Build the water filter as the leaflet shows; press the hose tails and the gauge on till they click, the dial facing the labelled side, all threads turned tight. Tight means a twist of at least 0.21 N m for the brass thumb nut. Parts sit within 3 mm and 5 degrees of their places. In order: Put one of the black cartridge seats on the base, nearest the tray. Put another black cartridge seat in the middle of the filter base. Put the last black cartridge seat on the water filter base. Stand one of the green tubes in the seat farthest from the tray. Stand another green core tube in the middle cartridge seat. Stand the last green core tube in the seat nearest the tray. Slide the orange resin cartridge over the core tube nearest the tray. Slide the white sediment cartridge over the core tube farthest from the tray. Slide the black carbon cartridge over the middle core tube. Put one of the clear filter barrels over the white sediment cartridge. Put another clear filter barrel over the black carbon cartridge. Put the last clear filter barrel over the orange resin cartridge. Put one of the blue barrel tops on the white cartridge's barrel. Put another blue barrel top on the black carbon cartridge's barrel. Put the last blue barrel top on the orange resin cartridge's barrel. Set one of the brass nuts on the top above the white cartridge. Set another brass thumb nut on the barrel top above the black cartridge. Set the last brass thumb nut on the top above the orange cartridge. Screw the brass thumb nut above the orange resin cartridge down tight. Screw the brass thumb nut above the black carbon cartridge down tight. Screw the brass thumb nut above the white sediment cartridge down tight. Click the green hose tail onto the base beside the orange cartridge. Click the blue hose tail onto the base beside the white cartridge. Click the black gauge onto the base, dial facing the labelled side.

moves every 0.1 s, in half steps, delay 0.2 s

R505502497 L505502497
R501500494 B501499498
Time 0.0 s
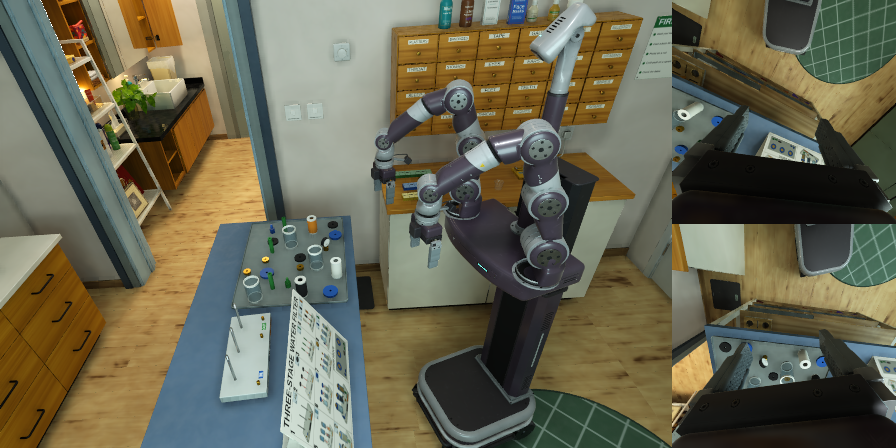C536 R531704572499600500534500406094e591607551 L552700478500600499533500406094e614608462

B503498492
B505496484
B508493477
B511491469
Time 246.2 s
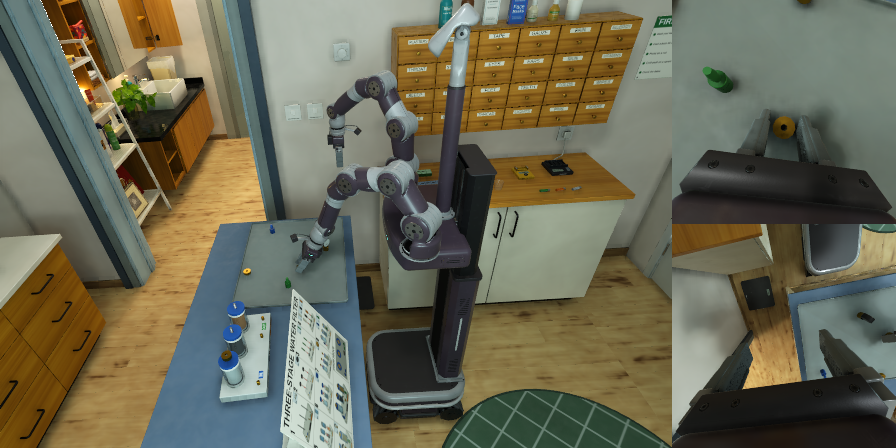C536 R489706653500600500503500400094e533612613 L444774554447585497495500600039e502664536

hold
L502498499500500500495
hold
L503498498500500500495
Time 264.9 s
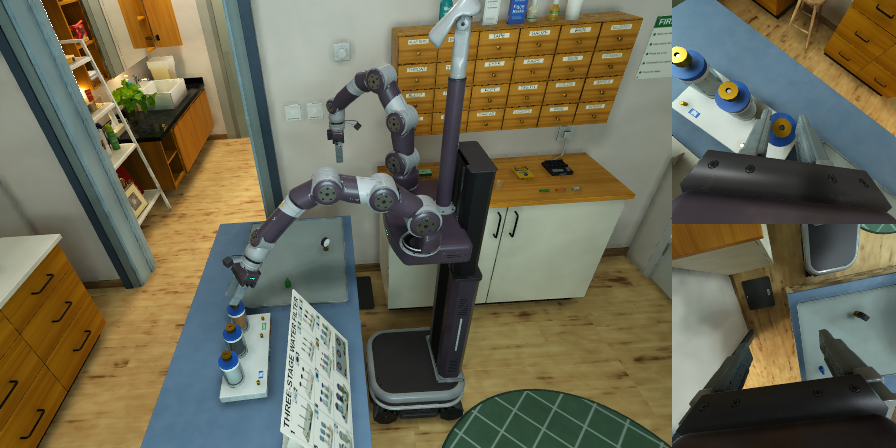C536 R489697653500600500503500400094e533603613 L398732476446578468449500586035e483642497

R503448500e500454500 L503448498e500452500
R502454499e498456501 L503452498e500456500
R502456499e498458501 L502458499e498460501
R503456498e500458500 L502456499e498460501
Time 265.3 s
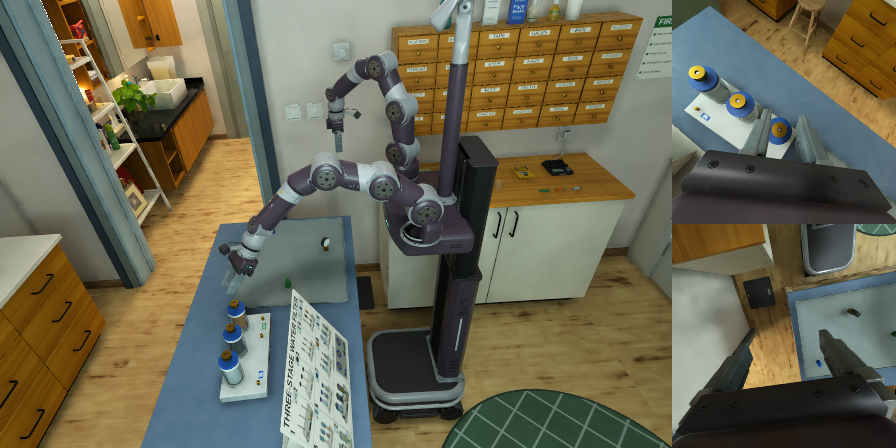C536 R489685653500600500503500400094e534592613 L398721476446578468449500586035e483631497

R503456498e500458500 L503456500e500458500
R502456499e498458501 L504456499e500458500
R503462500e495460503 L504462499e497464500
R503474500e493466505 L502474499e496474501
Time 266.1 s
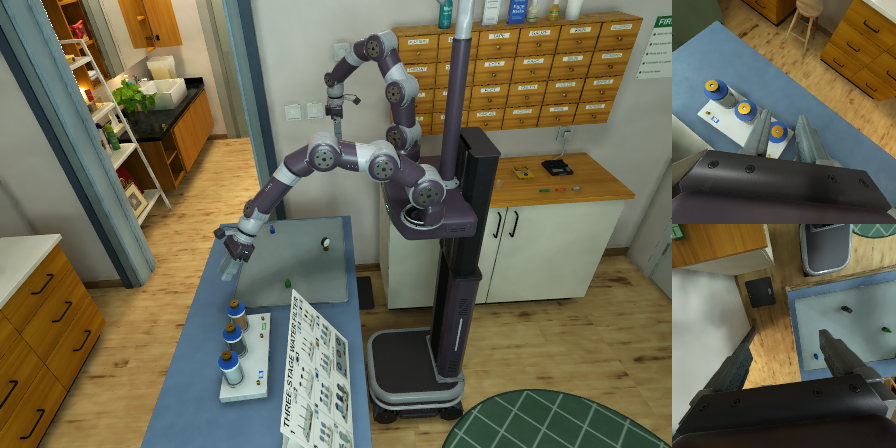C536 R489673653500600500503500400094e533579613 L398709476447578468449500586035e483618497

hold
hold
B498502496
B496504489
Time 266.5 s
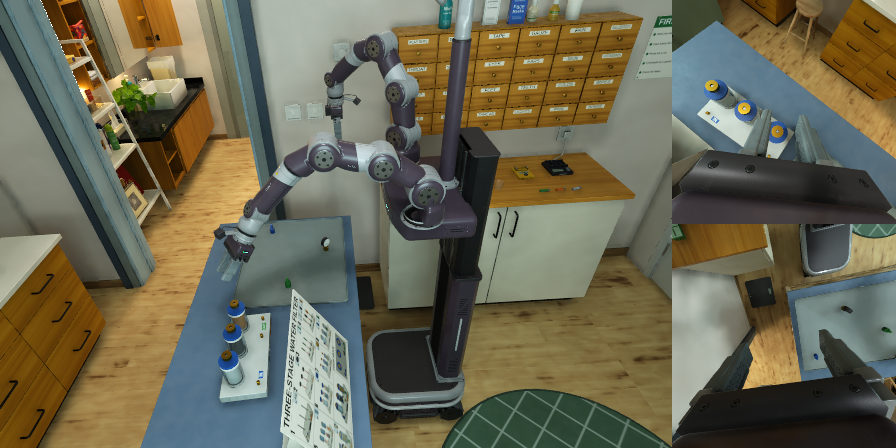C536 R490673653500600500503500400094e533579613 L398708476446578468449500586035e483618497

B493507482
B490509475
B487512469
B484515462
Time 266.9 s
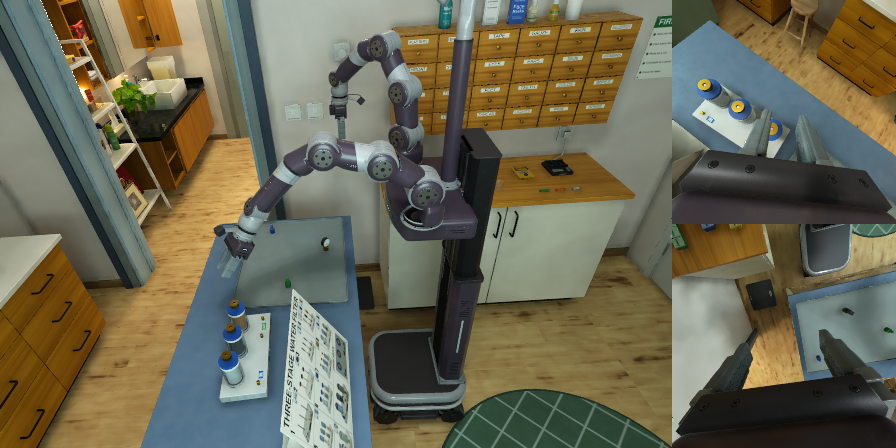C536 R497673654500600500498500400094e540579612 L397708482445578471453500588035e484618499

B481519455
B478521449
B476523444
B475525438
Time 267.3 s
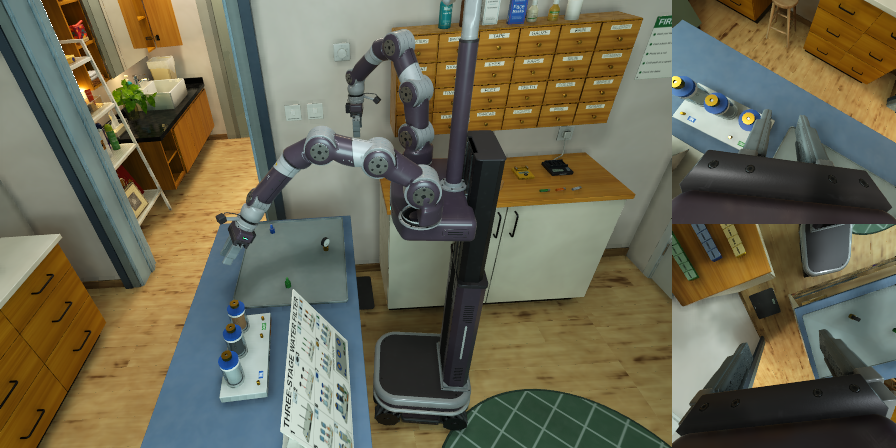C536 R517675658501600499484499401094e558578605 L395709501442579478465501594035e486616502

L520498480 B474527433
L510506493 B473528429
B472529426
B471530423
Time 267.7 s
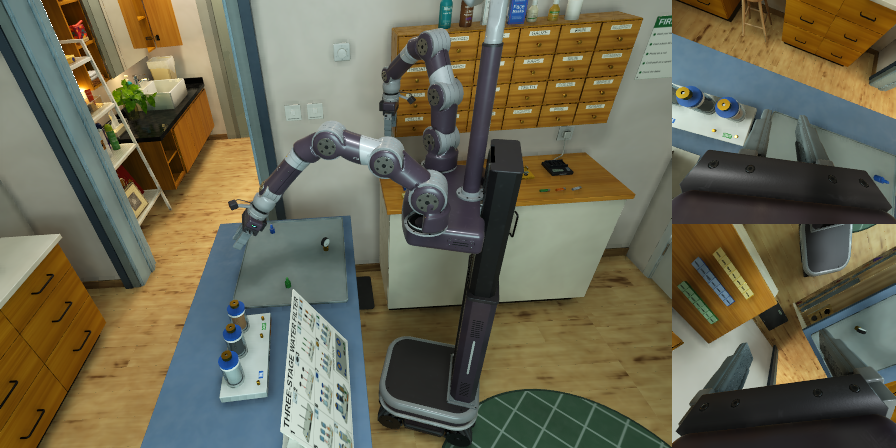C536 R554672650500600500465500406094e581577592 L403707519439578491484499599035e490615506

B470532421
B468533418
B467535415
L525496490 B466535415
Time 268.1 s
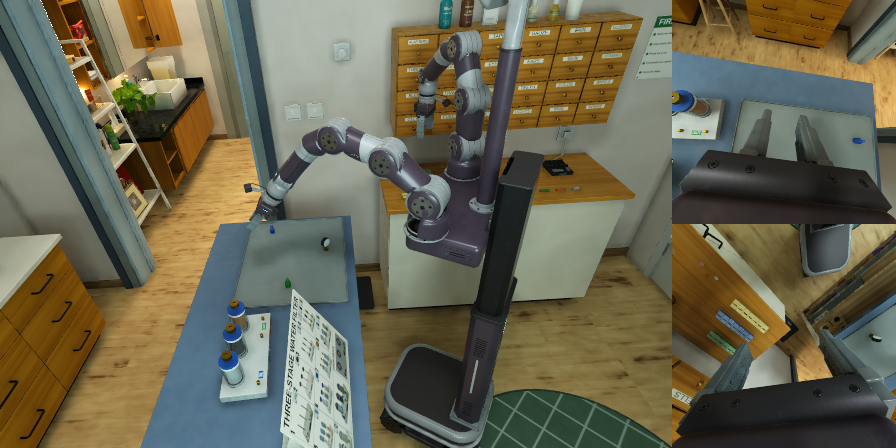C536 R588673638501600500444500417094e604577574 L411709547439579505508500600035e496615512

B467534416
L531494492500498503500 B467533417
B468533418
L500510486 B469533419
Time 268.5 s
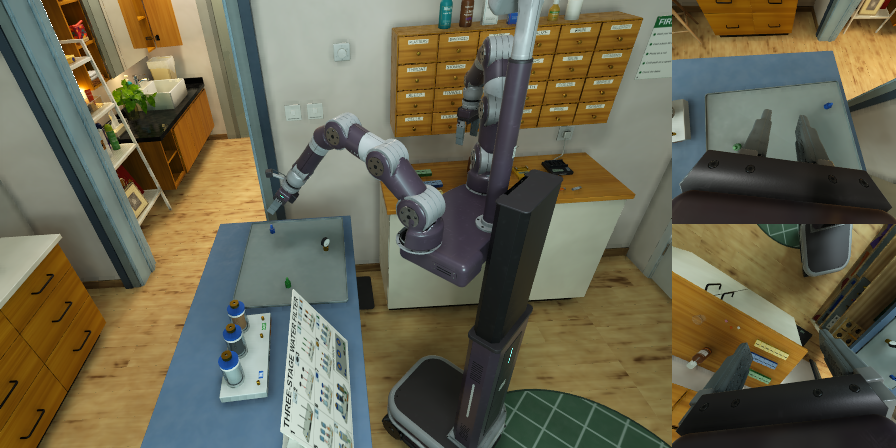C536 R627673613500600500425500434094e625577548 L433707571442579521534501594035e505613516

B469533421
L502506482500500500500 B471531425
B472529427
B473527431
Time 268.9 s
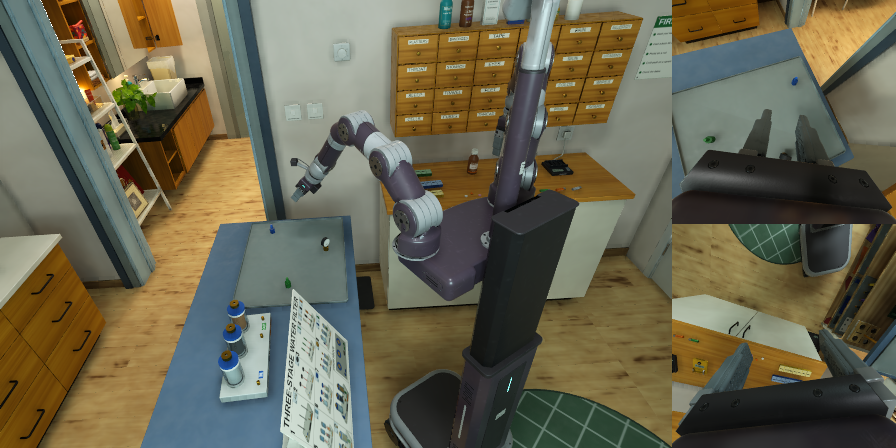C536 R652673583500600500411500454094e636577521 L453708588449579533555500584035e511613517

B474526436
B476524441
B477521445
B477517452
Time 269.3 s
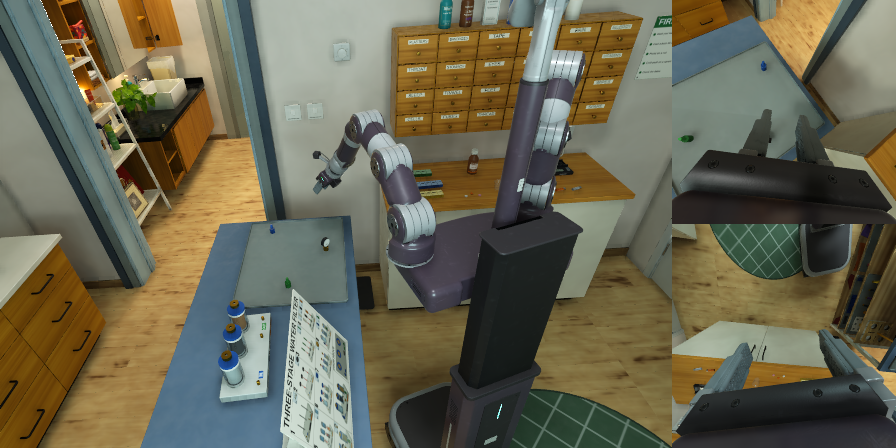C536 R666670547501600501403501474094e640578500 L473706594457579545571499570035e517614519

L538514536 B482515458
L537512535 B487513464
R514510517 B491511471
L491504494 B493509479
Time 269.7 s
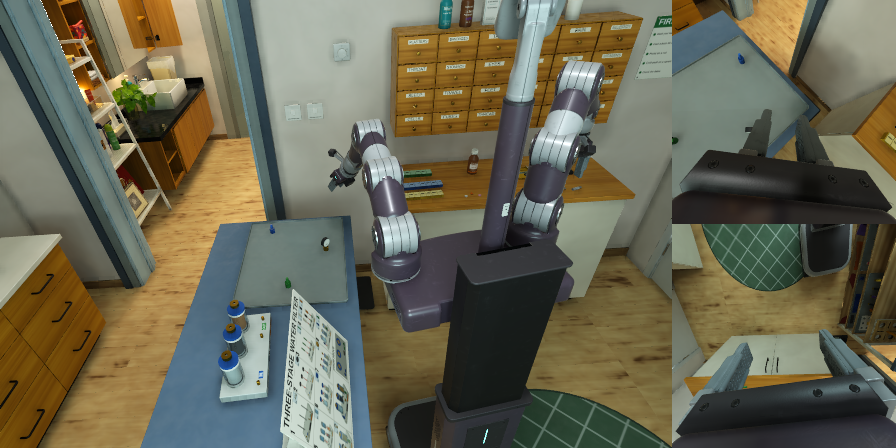C536 R678674534499600500401499485094e648581489 L491708602461579548579501562035e526618521

L483500487 B494507487
L494500492502500499500 B496505493
L507502500
hold
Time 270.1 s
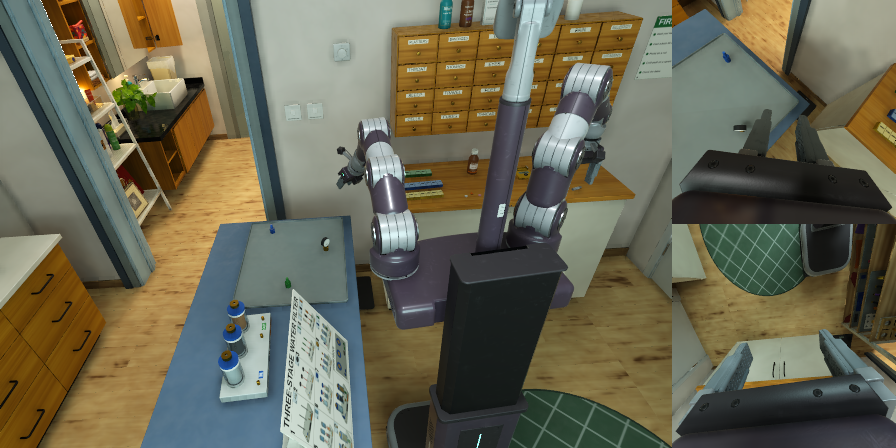C536 R676672524501600500401501490094e646581482 L493708602465579551582499558035e526618521

L511504505
hold
L497500492
hold
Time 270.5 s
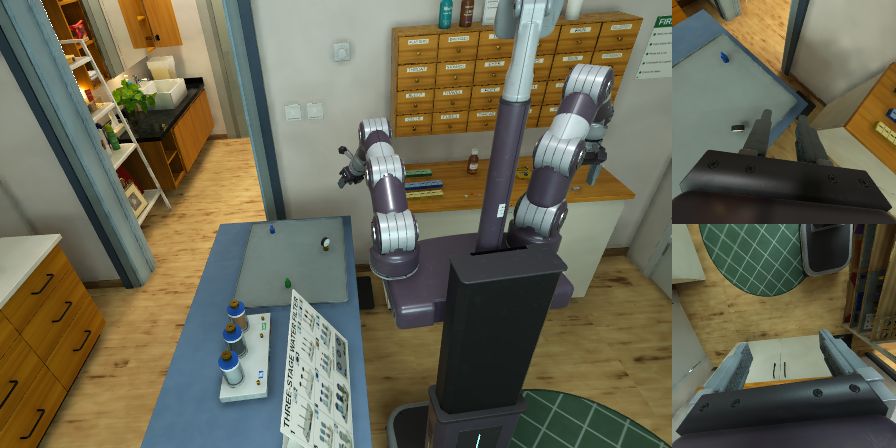C536 R678673526500600500401500490094e646581482 L495708604464579550582500558035e526618521

hold
hold
hold
R509504499 L503502493500498500500
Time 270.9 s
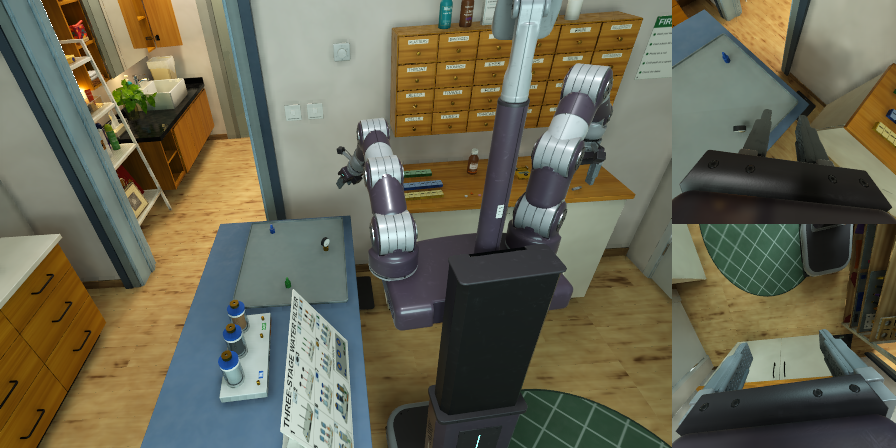C536 R677673525500600500401500490094e646581482 L494708603464579551582500558035e526618521

R505502497 L483506470499486498500
L463510445495474496500
L454514432494468495500
L450518427493464493500
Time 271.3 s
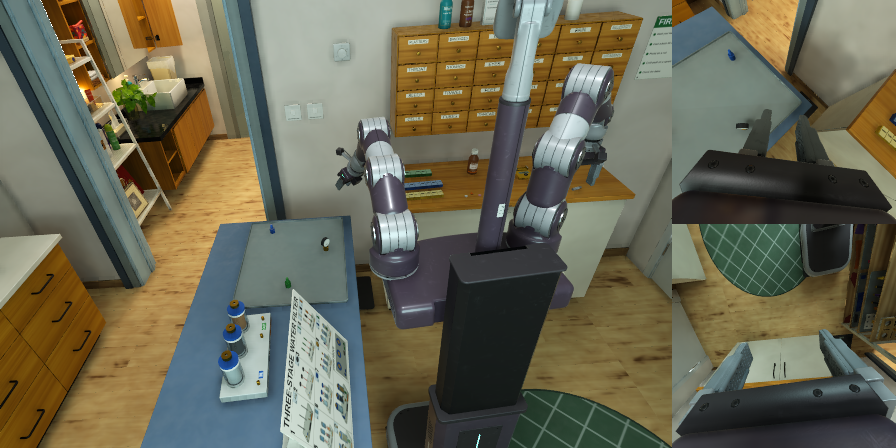C536 R678673525500600500401500490094e646581482 L490709598461580546576500566035e525616520

L452520426491464491500
L453516428491464491500
L452516426493464493500
L454518425494462492500
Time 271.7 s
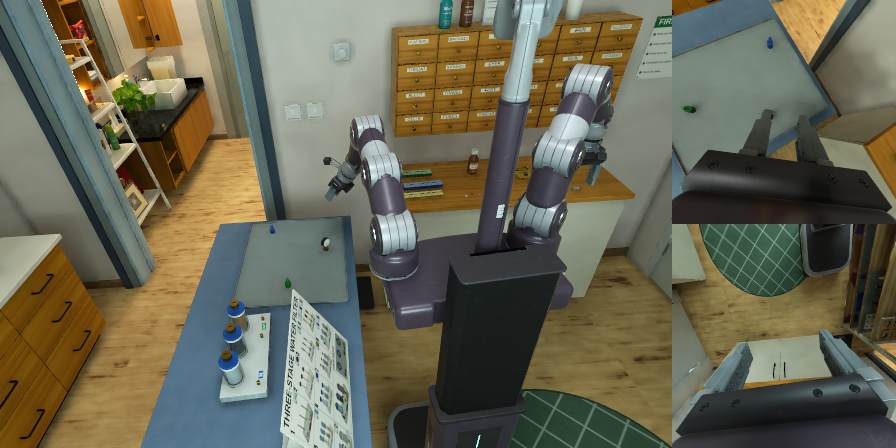C536 R678673525500600500401500490094e646581482 L477712582455585529553500585035e520613517

L454518425494462492500
L454516425496464491500
L455516427496464491500
L455516427496462491500
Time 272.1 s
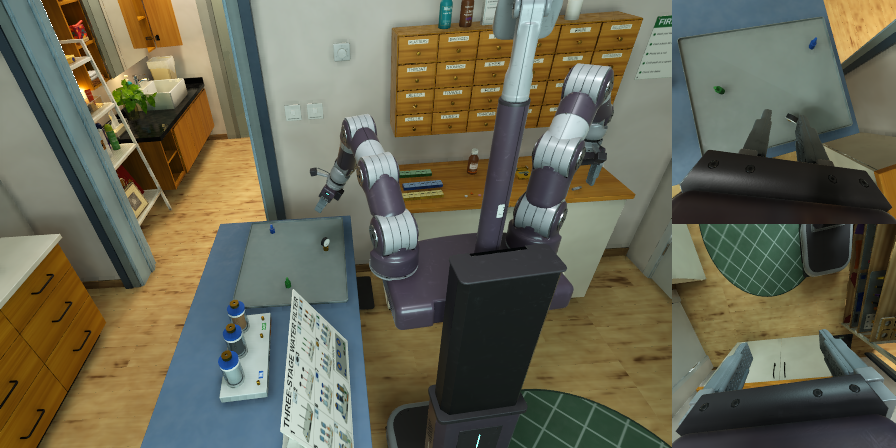C536 R678673525500600500401500490094e646581482 L467715568455588515531499595035e513612514

L456516425497462490500
L456516428497464490500
L456516428497464490500
L458516427500464490500
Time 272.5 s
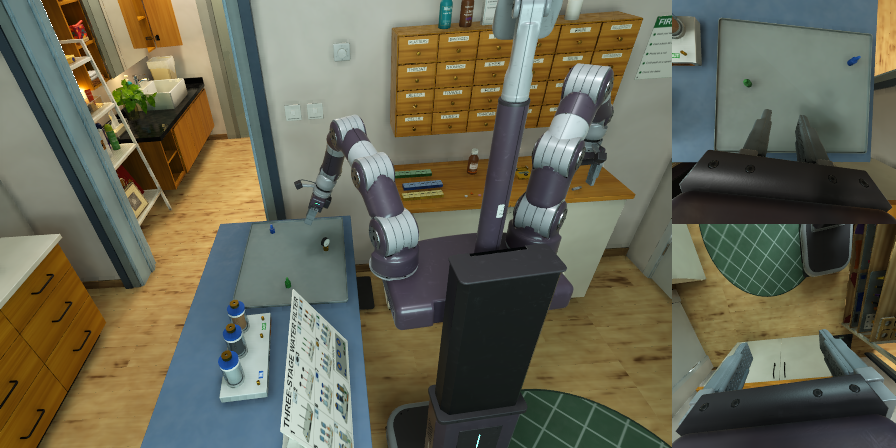C536 R678673525500600500401500490094e646581482 L455719551461592500501500600035e505611511

L457514430500464490500
L458514431500464490500
L458514431501464492500
L458514431501464492500
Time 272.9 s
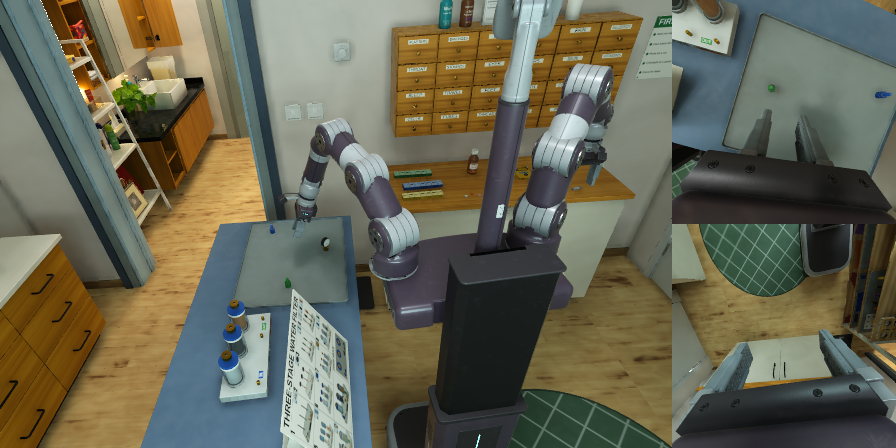C536 R678673525500600500401500490094e646581482 L446721538468595492477500597035e496611506

L458512431503464490500
L458512431504464492500
L458514431505464494500
L460514433504464492500
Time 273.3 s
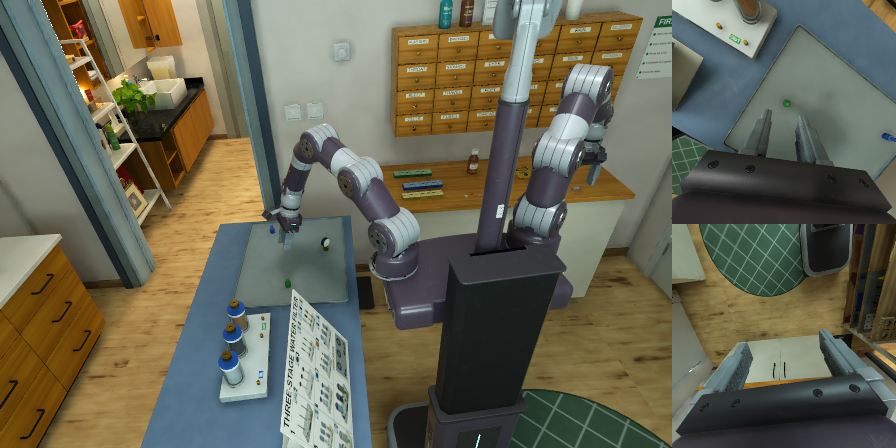C536 R678673525500600500401500490094e647581482 L436724524478597488451500587035e486612499

L458512434504464492500
L458512434505464494500
L458514434507464495500
L458514434507466495500
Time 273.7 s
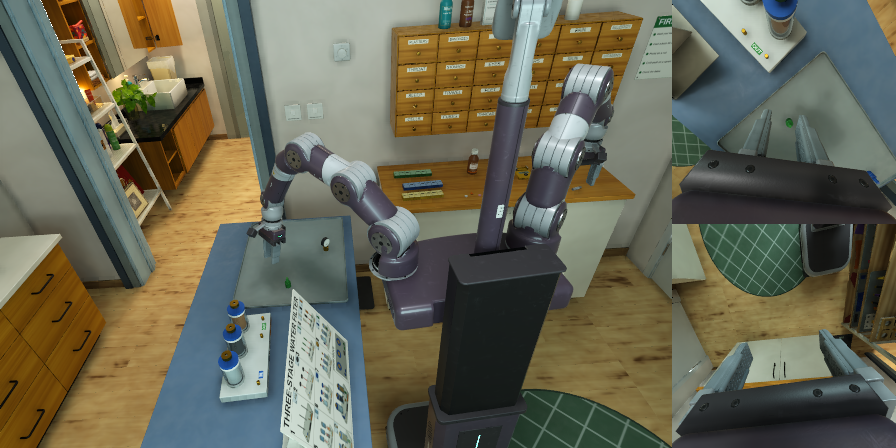C536 R678673525500600500401500490094e647581482 L426727510488598487429501571035e476615491

L458512434507466495500
L456510435508464497500
L456512435508464497500
L458512434509464496500
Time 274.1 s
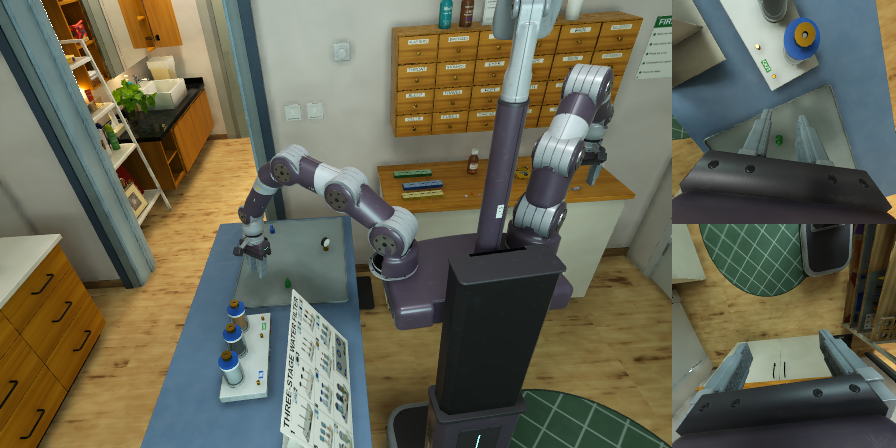C536 R678673525500600500401500490094e647581482 L415730496495599490413500550035e468619481

L456512435510464497500
L459510439509466499500
L466510446507470500500
L473508455506474501500
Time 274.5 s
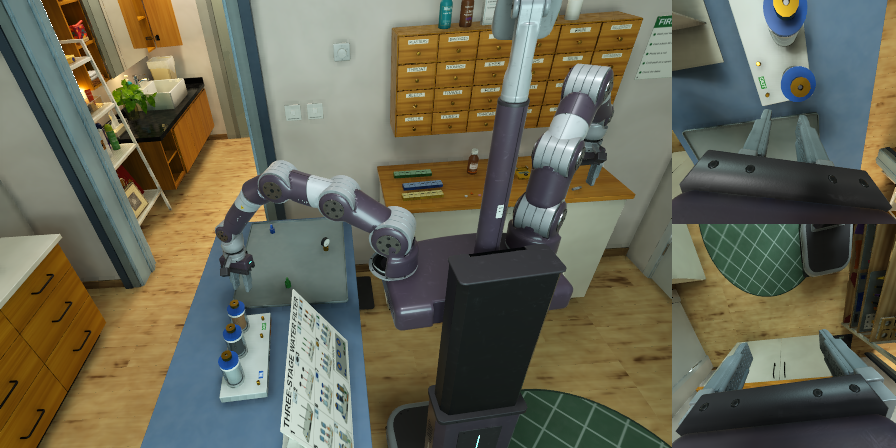C536 R678673525500600500401500490094e647581482 L405733482500600497403501525035e461625471

L487504475503486500500
hold
hold
L507500500
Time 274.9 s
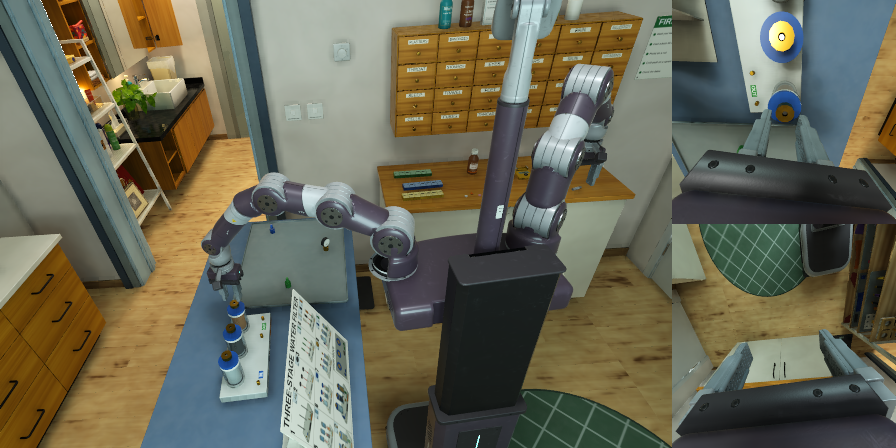C536 R678673525500600500401500490094e647581482 L400734476501600500401501513035e458628466

L509500499500492500500
L508500497500456500500
L508500497500420500500
L509502499500402500500
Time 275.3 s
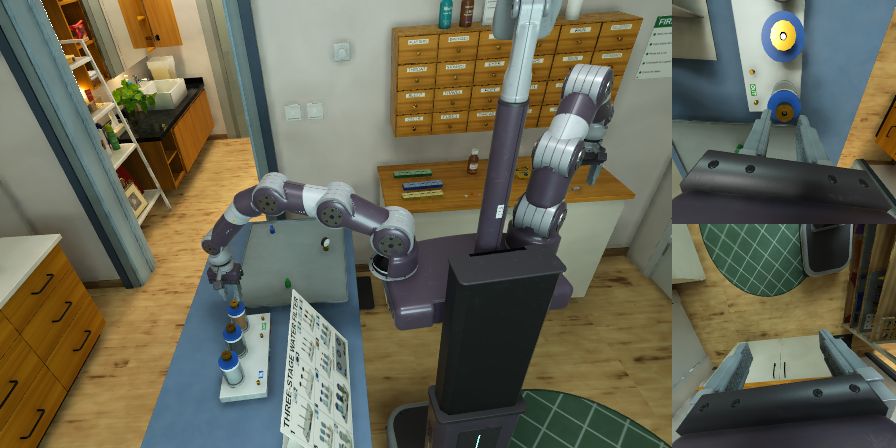C536 R678673525500600500401500490094e647581482 L400734477500600500400500500035e458628466

L509500499500398500500
L509500499500398500500
L509500499500398500500
L509502499500398500500
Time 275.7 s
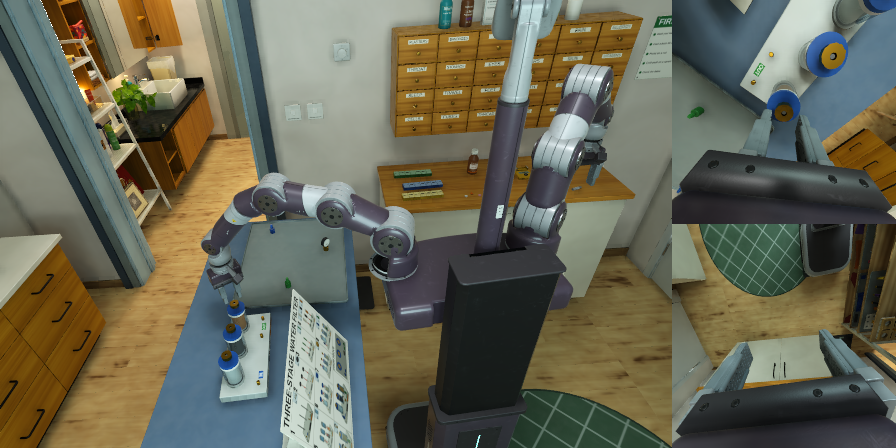C536 R678673525500600500401500490094e647581482 L400734477500600500427500431035e458628466

L509500499500398500500
L509500499500398500500
L509500499500398500500
L509500499500398500500
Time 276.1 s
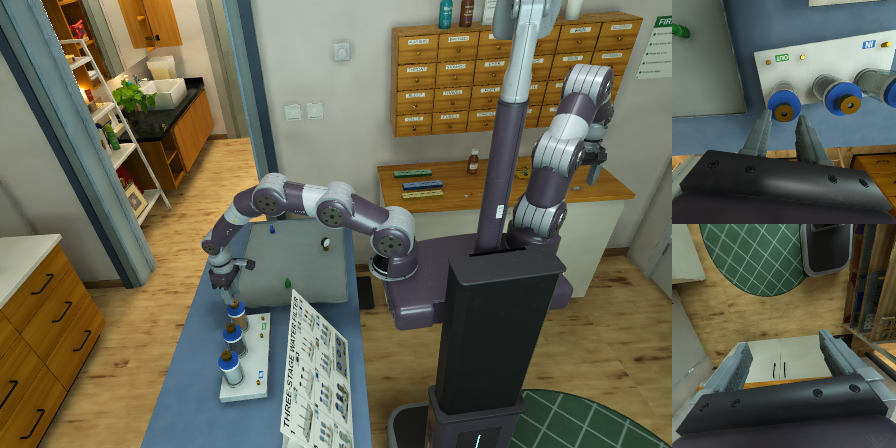C536 R678673525500600500401500490094e647581482 L400734477500600500496500400035e458628466

L508500497500398500500
L506500498501398502500
L506500498501398502500
L506498498500398500500
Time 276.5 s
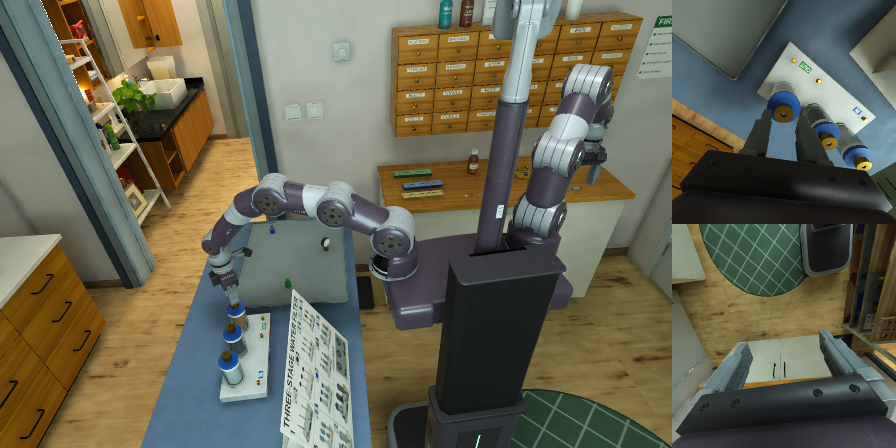C536 R678673525500600500401500490094e647581482 L400734477500600500573500432035e458628466

L507498500500398500500
L507498500501398502500
L506498498501398502500
L506498498500398500500
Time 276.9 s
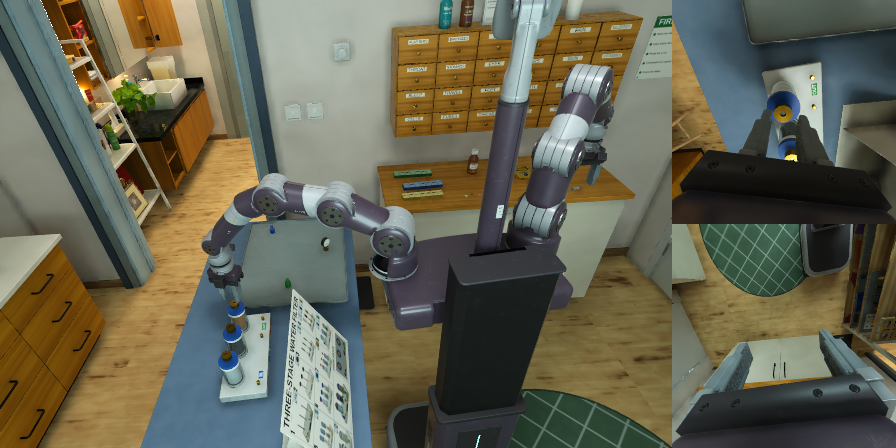C536 R678673525500600500401500490094e647581482 L400734477501600500600499493035e458628466

L506500498500398500500
L504500499498398501500
L506498498498404501500
L507498500500440500500
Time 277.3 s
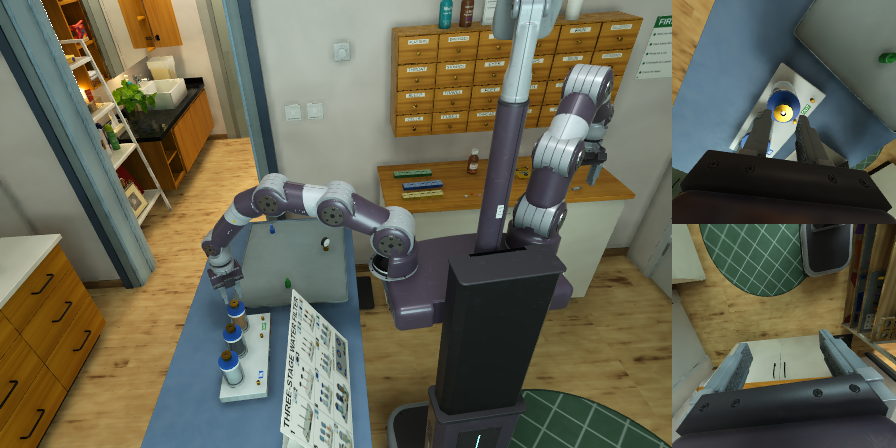C536 R678673525500600500401500490094e647581482 L400734477500600500576500565035e458628466

hold
hold
hold
hold
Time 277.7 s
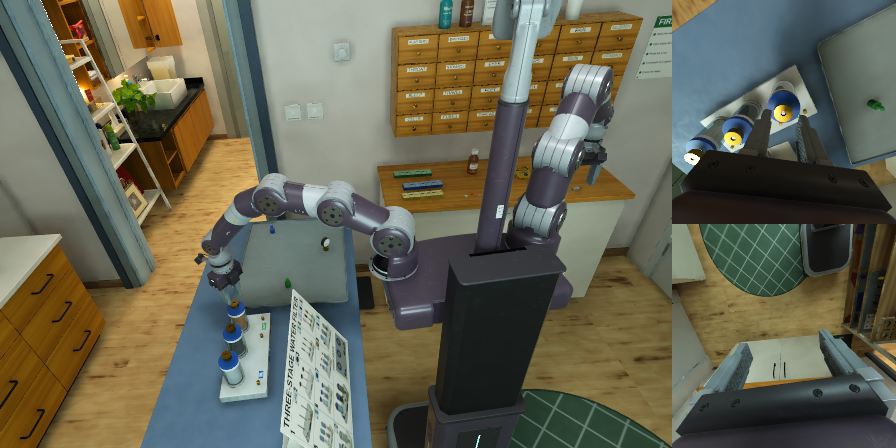C536 R678673525500600500401500490094e647581482 L400734477501600500557500582035e458628466

L509500499
L510502500
hold
hold
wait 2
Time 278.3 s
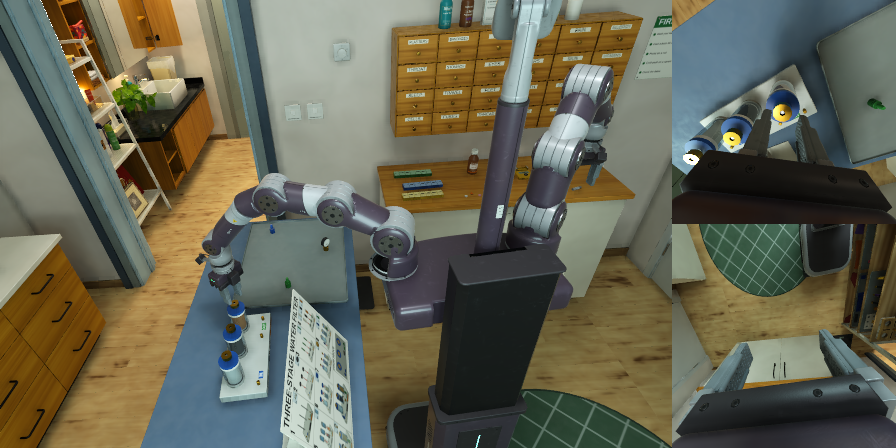C536 R678673525500600500401500490094e647581482 L401734477501600500557500582035e459628466

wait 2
L505510497
L504522495
L505530497
L506532498
L506530498
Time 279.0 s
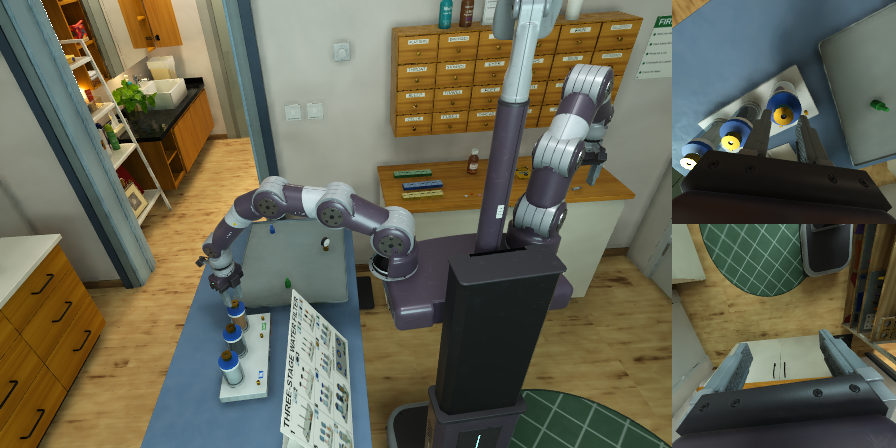C536 R678673525500600500401500490094e647581482 L400739476501600500557500582035e457632466

L509524499
L509512499
hold
hold
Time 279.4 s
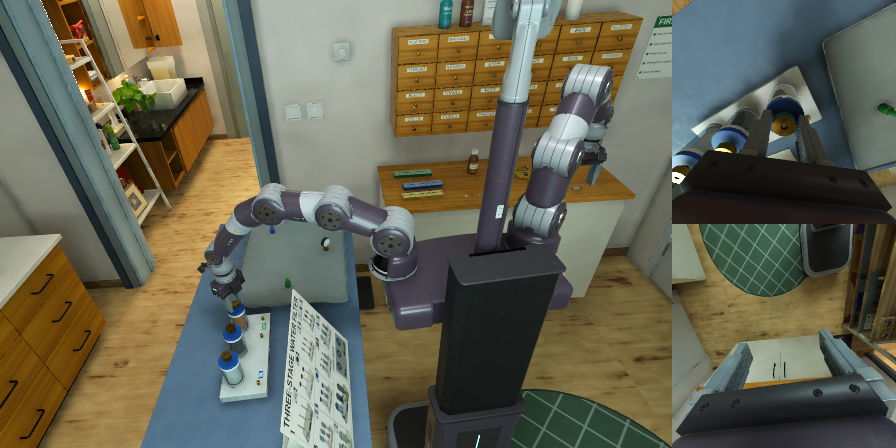C536 R678673525500600500401500490094e647581482 L400744476501600500557500582035e457636466

L506498498500500500495
hold
hold
L510500497500500500495
hold
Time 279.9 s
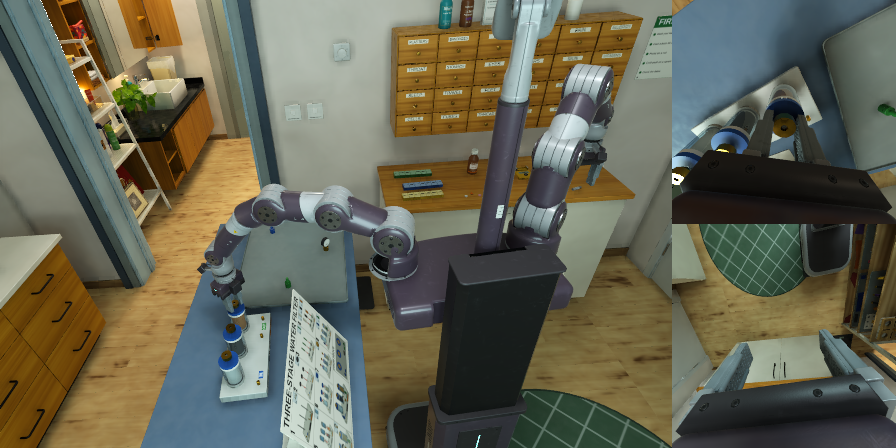C536 R678673525500600500401500490094e647581482 L400744476501600500557500582030e456636466

hold
L510500497500506500500
L510500497500542500495
L510500497500582500500
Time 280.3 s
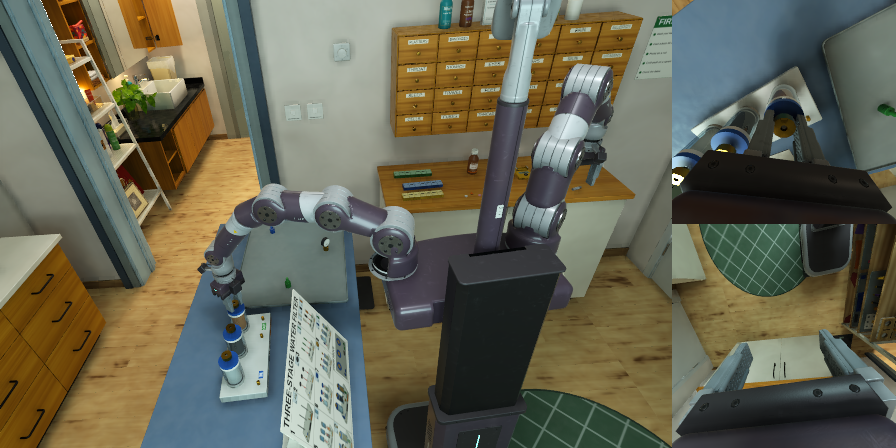C536 R678673525500600500401500490094e647581482 L400744477501600500558500582029e456636466

L510500497500600500500
L510500497500604500500
L510500497500604500500
L510500497500604500500
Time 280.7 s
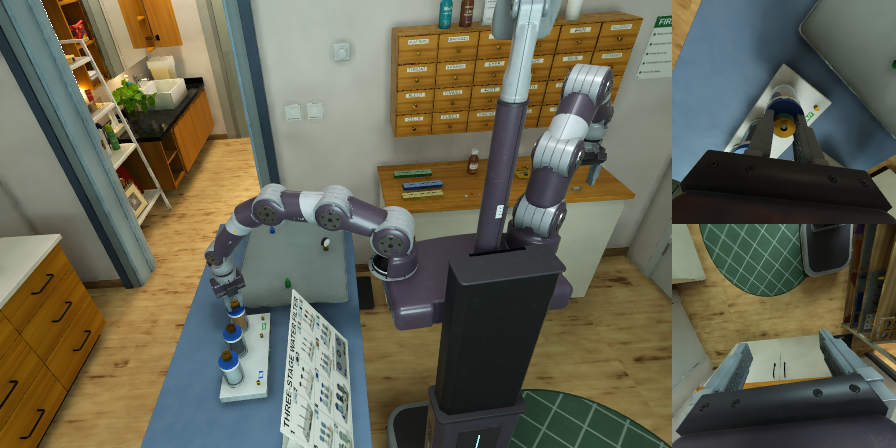C536 R678673525500600500401500490094e647581482 L400744477500600500594500535029e457636466

L510500497500604500500
L510500497499604498500
L510500497499604498500
L510500497502604499500
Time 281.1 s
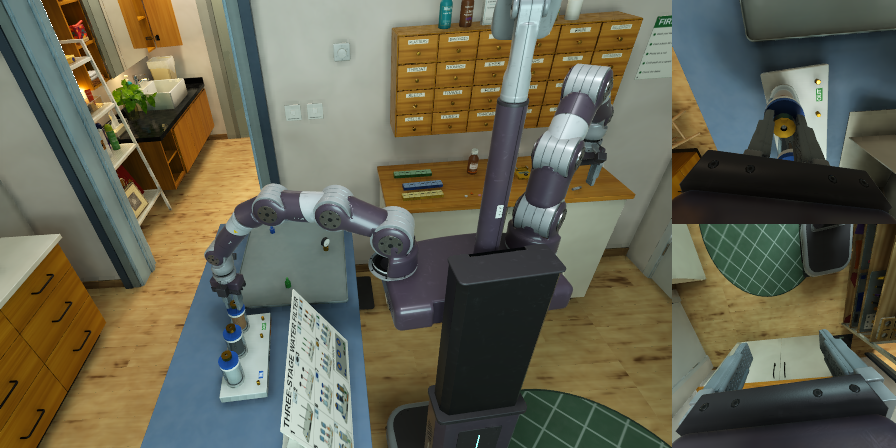C536 R678673525500600500401500490094e647581482 L400744477501600500591500458029e457636466

L510500497502604499500
L510500497500604500500
L510500497500604500500
L510500497500604500500
